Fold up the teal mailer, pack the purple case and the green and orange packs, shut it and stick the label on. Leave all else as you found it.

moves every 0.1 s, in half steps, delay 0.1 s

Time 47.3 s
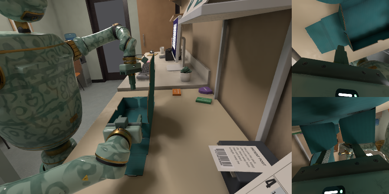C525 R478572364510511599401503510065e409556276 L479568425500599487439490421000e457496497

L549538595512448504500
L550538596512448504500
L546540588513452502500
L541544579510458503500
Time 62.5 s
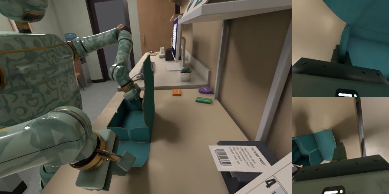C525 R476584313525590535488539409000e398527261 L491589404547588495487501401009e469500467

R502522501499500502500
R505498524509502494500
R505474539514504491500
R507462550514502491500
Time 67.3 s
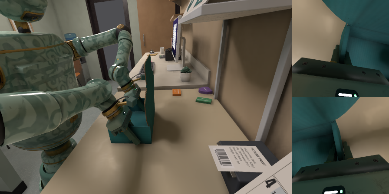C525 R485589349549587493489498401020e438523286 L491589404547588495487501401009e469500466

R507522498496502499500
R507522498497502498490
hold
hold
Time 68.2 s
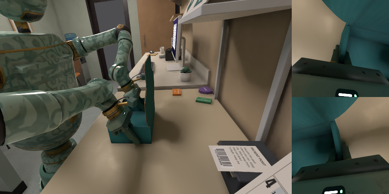C525 R484589349548588492488497401026e438523286 L491589404547588495487501401009e469500466

hold
R497502500500502500500
R480468503505502506500
R464432505510502510500
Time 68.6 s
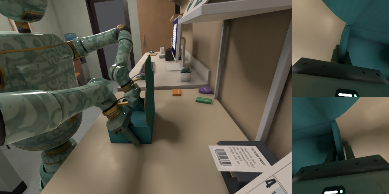C525 R484589350546589493489498401026e438522286 L491589404547588495487501401009e469500466

R454410505512500514500
R460414497517504518497
R472430484524512518500
R487448465533524520496
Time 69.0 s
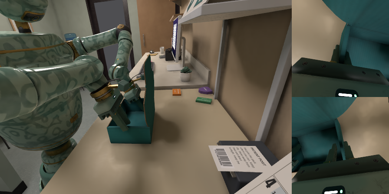C525 R475572350536593502486507401023e434515281 L491589404547588495486501401009e469500466

R500466447541536522500
R511476436547544521496
R515480434549546522500
R518482441547544524497
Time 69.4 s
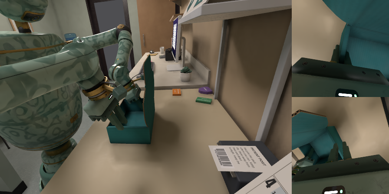C525 R475565341527595519463528411015e420516270 L491589404547588495486501401009e469500466

R520484447548544526500
R524486458548542529500
R527490471547536531500
R529494485545532534500
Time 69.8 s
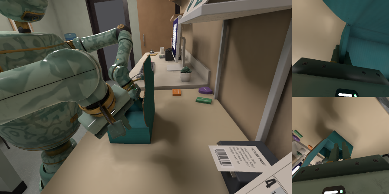C525 R480561329518586547429544445012e409520264 L491589404547588494486501401009e469500466

R531498496547530538500 L503510502
R533498503547530541503
R535498504547528541500
R538498503547528541495
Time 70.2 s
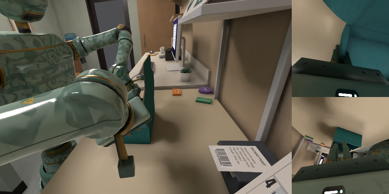C525 R486560328509570570409534477015e412525266 L491589404547588494486501401009e469500466

R538498503547528541500
R540498503547528541500
R540496503547528541500
R532496501537522531500
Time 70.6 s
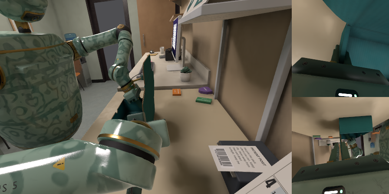C525 R493560329507549587401512501010e418531270 L491589404547588494486501401009e469500466

R516498499519512515500
R504500501
hold
hold
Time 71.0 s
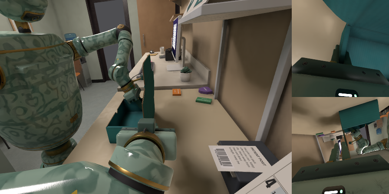C525 R497559329510534593401497512010e420535272 L491589404547588494486501401009e469500466

hold
R500500520498502496490
R499498537499504492511
R491498538
R482500527500502497540
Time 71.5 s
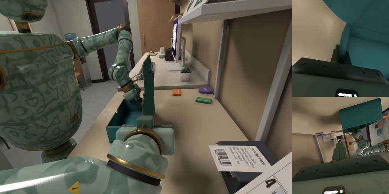C525 R497559333512535593401500513013e419536272 L491589404547588494486501401009e469500466

R472502527500500500500
R467500533500500500514
R475498549
R486498558
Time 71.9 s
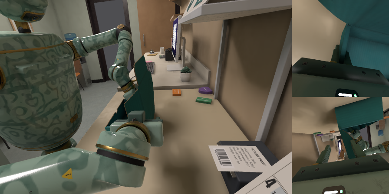C525 R493559339514535593401501514065e415536270 L491589403547588494485501401009e469500466

R500500563
R507500560502500501484
R514500558
R519500555500500500465
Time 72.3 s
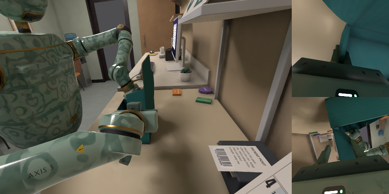C525 R491559351513535593401501514050e417538272 L491589404547588494486501401009e469500466

R523500545e533500523
R522502537500500500489
R516500522
R505502514502500501495 L504510501505502494517
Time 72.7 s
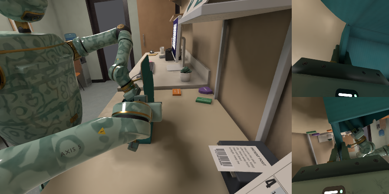C525 R495559359513535593401501514010e423539276 L491589404547588495487501401009e469500466

R500502510500500500495
R500502510 L500504500
L486476502500500503500
R500504507 L466442505496498512500e484448518
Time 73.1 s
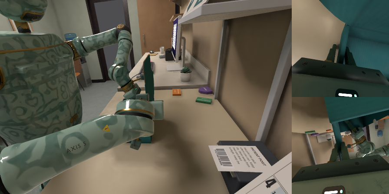C525 R496559360511535593401502512008e425538277 L491589404548588495486502401026e469500466

L457416507492498517500
R497500498500502500500 L454412508491502518497
L473426519489514517500
L496440535486530515494
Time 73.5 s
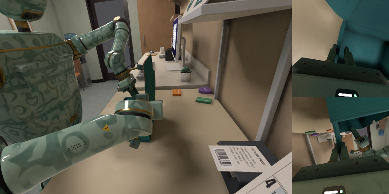C525 R496559361513535593401501513008e424538277 L484575406538592491486496401023e464489473

L517458553483546509500
L529468565479558504495
L536474565476562499500
L538476559474562495500
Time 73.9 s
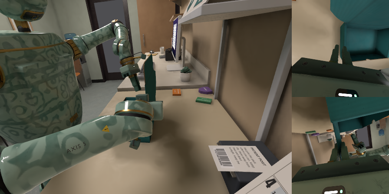C525 R496559361513534593401501513008e424539277 L486566415526592471458484411012e455493498

L537482543473560489500
L536488525471554483500
L537492508467550477500
L537494498465546473503
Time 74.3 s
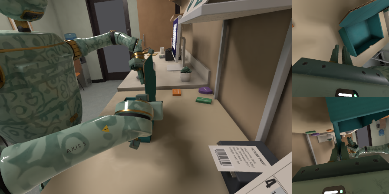C525 R496559361513534593401501513008e424539277 L493562424515584448428473436012e445506513

L536496489462546471500
L535496487459544468495
L534496485459544468500
L534496485460544467500e521576473
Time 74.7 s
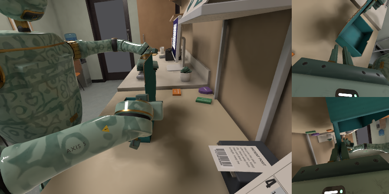C525 R496559361513534593401501513008e424539277 L501561423506563422406478475010e445518514

L534494485460544467500e527588458
L528496489462540471500e527590448
L516498492475526481500e519562459
L504500495489510492500e506532479
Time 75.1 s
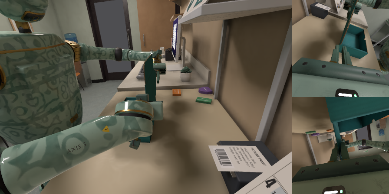C525 R496559361513534593401501513008e424539277 L508560421491539408400497509010e450534506

hold
hold
Le500508497
L500500500
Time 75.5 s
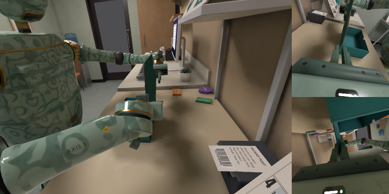C525 R496559361513534593401501513008e424539277 L509560421488534407401501513010e451538504

hold
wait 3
L497498500
L494496501
hold
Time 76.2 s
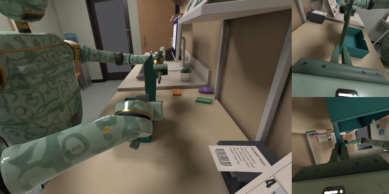C525 R496559361513534593401501513008e424539277 L509560421488535407401501513010e451539504

hold
hold
L514500485500506500490
L522500471500508500500e531514453
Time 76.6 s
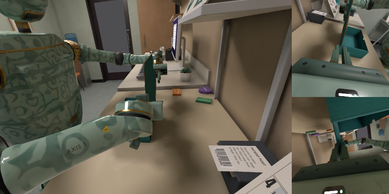C525 R496559361513534593401501513008e424539277 L508559421488535407401501513010e450539504

L510498467500506503511e519522462
L486500472502502501540e500526487
L467498480500500500540e485526506
L458498483498500499531e478526513
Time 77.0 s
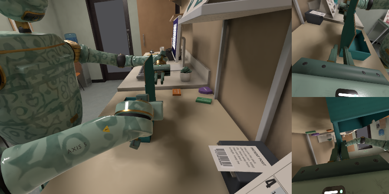C525 R496559361513534593401501513008e424539277 L510560415484535408401500517034e454543497

L459500468e484522508
L465500453
L475500441
L486498436500500500485
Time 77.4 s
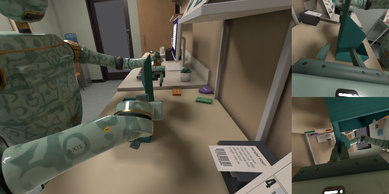C525 R496559361512534593401501512008e424539277 L502560409484534407401500517065e451547499

L493498437
L498498440500500500464
L506500446
L510500454500500500490
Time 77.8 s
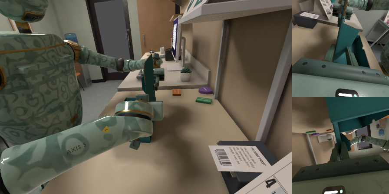C525 R496559361513534593401501513008e424539277 L501560396484535408401500517021e454549493

L508500473500500500494
L502500491500498500489
L497498498
L497498498
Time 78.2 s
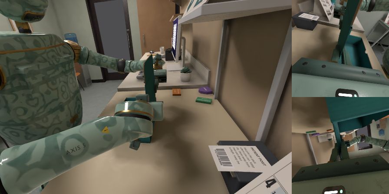C525 R496559361513534593401501513008e424539277 L502560391483535408402500518008e456549488

hold
hold
R494500511500506500531 L493500502500498500530
R488500509499508502540 L489500512500498500540
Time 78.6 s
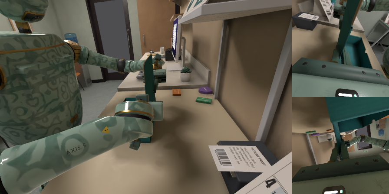C525 R496559361513534593401501513007e424539277 L502560391483535408402500518008e456549488

R481500478499508502540 L490500540500498500537
R476498439500504500523 L498498569500500500522
R474498412 L505498586500500500500
R473500404497496498500 L507498593502498501500e473482552
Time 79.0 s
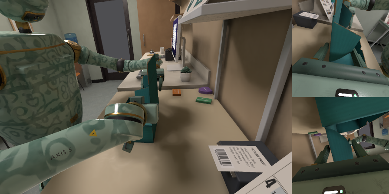C525 R493559358517535592402500518070e418538273 L500560396484535408401500517070e453549494

R472500421484490488500 L503500582510488507500e472472557
R471502445470482477500 L498502566522478514500
R471502465457476467500 L492502547531468521500
R472502474449472464500 L488502536538460526500
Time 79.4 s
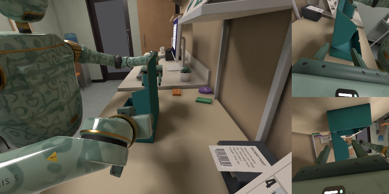C525 R487560340515543589401510511070e410534267 L501560414490541409401494509070e447544505

R473502477448472463500 L486502532541458529500
R473502477448470463500 L485502533541456529500
R474502475448472463500 L483502532541458529500
R477500475448472463500 L482502534543456530500
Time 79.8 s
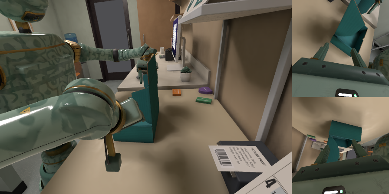C525 R481561335514569571408536484070e408527264 L498560422505564423406477475070e444533513

R477500475448472463500 L481502535543456530500
R477500475449470464505 L484504538541456526513
R473502472451466472500 L501514558536450515500
R470506470452462481505 L520526583532440504513
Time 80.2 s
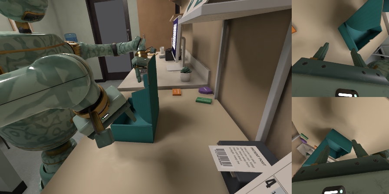C525 R477561330523586546426546451075e405521263 L495561429510585448424472441083e445523514

R467508470452460486500 L529534597528436496500
R466506469451460488505 L530534596528436493509
R466506469451458488500 L531534584526442495500
R469506469452458486505e492478497 L535536569522452497500
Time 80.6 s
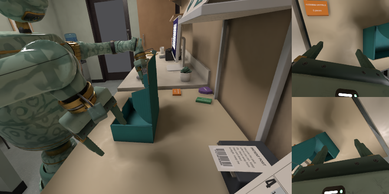C525 R470562323525594521450532419085e404518262 L500567447527593475458488410105e441520518

R470506470452460486500 L547546544515468497500
R471504473454462488500 L558552519508482499500
R481502483470476493500 L540534503
hold
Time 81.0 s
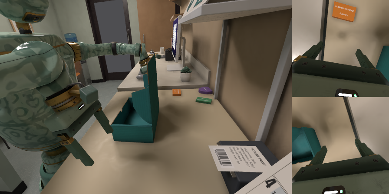C525 R464563317533595497479505402090e402514261 L509576457533594494482500402105e444523515

L501500498
hold
hold
L498500499
